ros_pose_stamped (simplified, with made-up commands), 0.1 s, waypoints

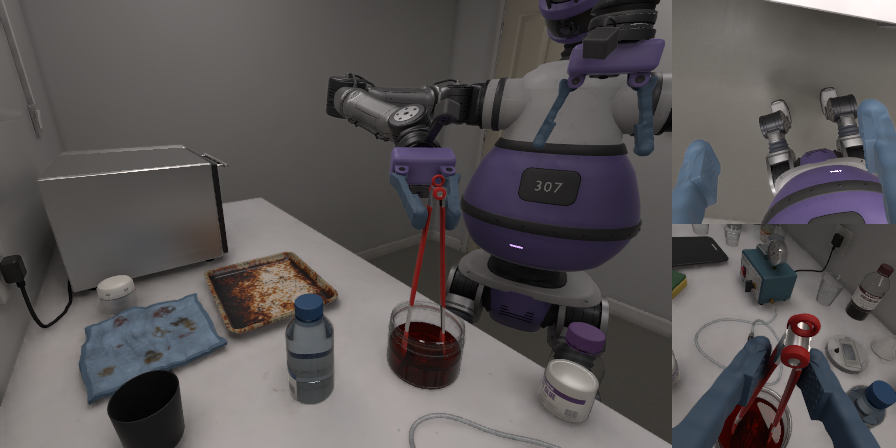R 671 -126 220, 80 45 -39, 50 -87 0, 21. L 478 23 295, 0 0 -100, 0 -100 0, 100. Camera 1048 -32 346, -79 -50 -35, -53 85 0
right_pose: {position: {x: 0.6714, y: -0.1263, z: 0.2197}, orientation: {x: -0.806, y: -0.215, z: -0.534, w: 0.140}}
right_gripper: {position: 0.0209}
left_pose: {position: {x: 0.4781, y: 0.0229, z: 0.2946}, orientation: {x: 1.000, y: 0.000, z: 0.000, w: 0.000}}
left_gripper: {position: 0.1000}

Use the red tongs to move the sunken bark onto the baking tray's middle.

right_pose: {position: {x: 0.6714, y: -0.1262, z: 0.2397}, orientation: {x: -0.809, y: -0.213, z: -0.530, w: 0.139}}
right_gripper: {position: 0.0119}
left_pose: {position: {x: 0.4787, y: 0.0228, z: 0.2944}, orientation: {x: 1.000, y: 0.000, z: 0.000, w: 0.000}}
